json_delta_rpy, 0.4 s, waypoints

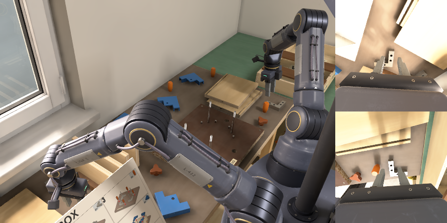R 313 -576 67, -14 1 -99, -9 -100 0, 36. L 556 390 54, 6 -12 -99, 91 42 0, 36. Base. Camera -63 738 908, 48 -64 -60, -80 -60 1

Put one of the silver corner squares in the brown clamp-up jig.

{"right": {"position": {"x": 0.1, "y": 0.1, "z": -0.1}}, "left": {"position": {"x": 1.7, "y": -0.7, "z": -43.9}, "rotation": {"roll": -0.1, "pitch": -0.4, "yaw": -0.5}}}
